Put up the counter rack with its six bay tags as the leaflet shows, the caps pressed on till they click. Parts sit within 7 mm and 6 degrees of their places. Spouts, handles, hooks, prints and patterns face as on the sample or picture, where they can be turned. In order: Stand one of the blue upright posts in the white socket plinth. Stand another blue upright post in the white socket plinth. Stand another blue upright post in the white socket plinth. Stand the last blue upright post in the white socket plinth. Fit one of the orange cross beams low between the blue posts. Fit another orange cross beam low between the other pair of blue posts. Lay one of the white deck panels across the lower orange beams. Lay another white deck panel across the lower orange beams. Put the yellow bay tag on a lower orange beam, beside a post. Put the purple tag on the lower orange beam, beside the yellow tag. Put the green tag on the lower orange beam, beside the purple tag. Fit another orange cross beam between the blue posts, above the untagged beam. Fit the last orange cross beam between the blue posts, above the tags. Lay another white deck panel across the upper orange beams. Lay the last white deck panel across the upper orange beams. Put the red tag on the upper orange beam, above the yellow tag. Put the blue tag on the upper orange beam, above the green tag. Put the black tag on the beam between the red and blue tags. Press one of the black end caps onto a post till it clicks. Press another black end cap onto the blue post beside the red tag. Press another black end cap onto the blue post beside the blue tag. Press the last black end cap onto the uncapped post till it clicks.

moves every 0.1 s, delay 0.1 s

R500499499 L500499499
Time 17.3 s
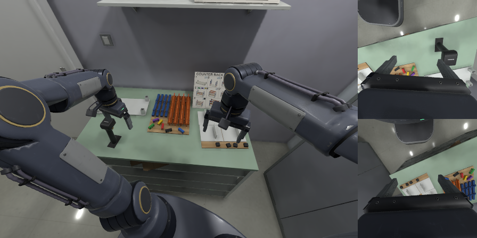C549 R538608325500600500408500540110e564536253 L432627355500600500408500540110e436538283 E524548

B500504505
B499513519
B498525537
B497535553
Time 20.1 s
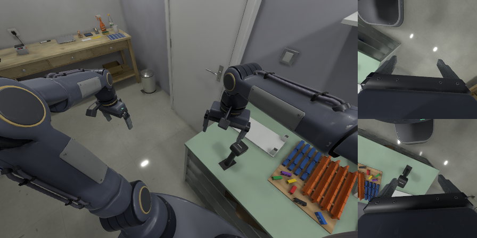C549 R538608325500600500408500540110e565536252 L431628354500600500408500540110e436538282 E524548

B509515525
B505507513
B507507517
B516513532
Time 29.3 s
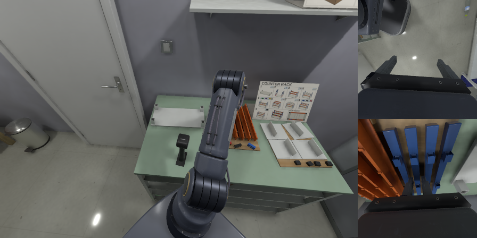C549 R574682418503591541400500509021e541572350 L401627174500600500458500409110e471538190 E455548

R500506503
hold
hold
R500499499500500500479
hold
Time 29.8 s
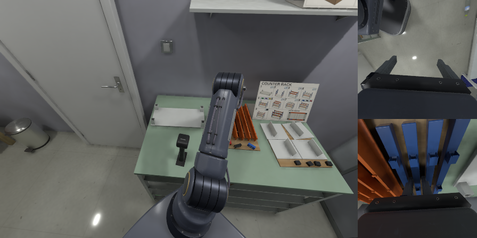C549 R574684419503591541400500509021e541573351 L401627174500600500458500409110e471538190 E455548

hold
hold
hold
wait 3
R500492499
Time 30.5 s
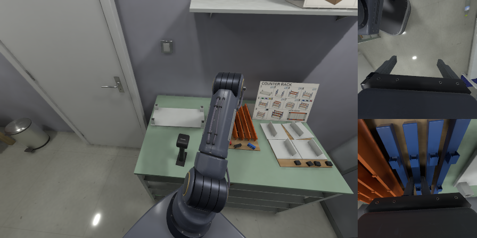C549 R574684419503591541400500509016e541573351 L401627174500600500458500409110e471538190 E455548

R499484499
R497474500499501501500
R493467500498503503500
R485464501495506506500e478486496
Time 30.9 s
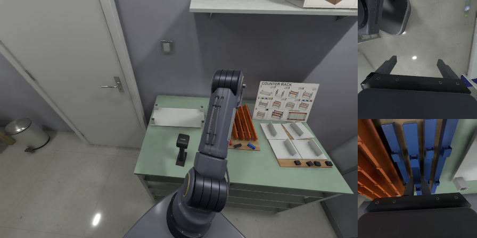C549 R573675419502592539401498511016e538568349 L401627174500600500458500409110e471538190 E455548

R478466501492508509500
R474467502491510510500
R474468502490511511500
R472467502490511512500
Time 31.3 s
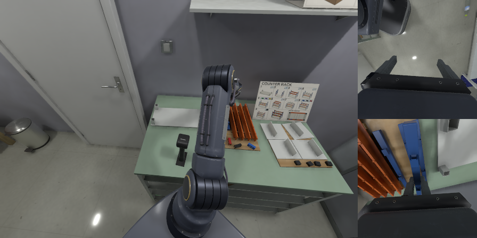C549 R563661420494596527404486525016e529565348 L401627174500600500458500409110e471538190 E455548

R471468502490511513500
R470470502490511512500
R469472503490511512500
R467475504490511512500
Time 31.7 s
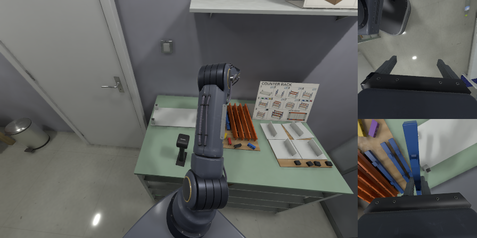C549 R550649421480597515413475543016e527565348 L401627174500600500458500409110e471538190 E455548

R466479504490511513500
R464483504490511513500
R463486504490511512500
R460489505490511512500
